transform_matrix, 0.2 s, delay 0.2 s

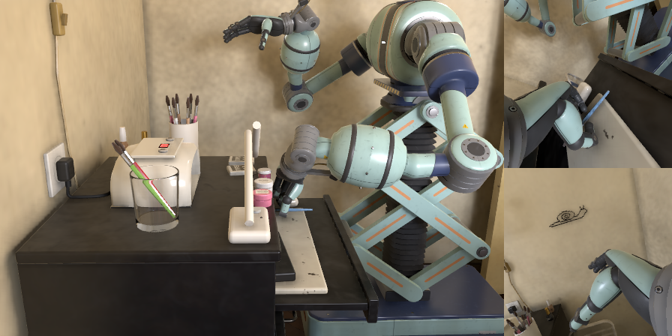R 511 -25 379, 52 67 -53, 85 -42 30, 96, tips 15 -12 123, 21 106 124, 4 106 125, -13 107 122. L 427 370 9, 31 -3 -95, 10 99 0, 13, tips 17 -27 106, 17 -67 107, 7 -43 74, -10 -40 66. Camera 509 1413 439, -1 -96 -29, -100 1 0
right matrix: 0.019 0.854 0.519 0.511 0.608 -0.422 0.672 -0.025 0.794 0.303 -0.528 0.379; gripper: 0.096; thumb: 0.015 -0.012 0.123; index: 0.021 0.106 0.124; middle: 0.004 0.106 0.125; ring: -0.013 0.107 0.122
left matrix: -0.944 0.103 0.312 0.427 0.097 0.995 -0.034 0.370 -0.314 -0.002 -0.949 0.009; gripper: 0.013; thumb: 0.017 -0.027 0.106; index: 0.017 -0.067 0.107; middle: 0.007 -0.043 0.074; ring: -0.010 -0.040 0.066

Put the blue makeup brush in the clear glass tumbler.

right matrix: 0.019 0.854 0.520 0.512 0.609 -0.422 0.671 -0.025 0.793 0.304 -0.528 0.378
left matrix: -0.945 0.103 0.312 0.427 0.098 0.995 -0.033 0.371 -0.313 -0.001 -0.950 0.005; gripper: 0.006; thumb: 0.017 -0.032 0.106; index: 0.017 -0.063 0.108; middle: 0.006 -0.043 0.073
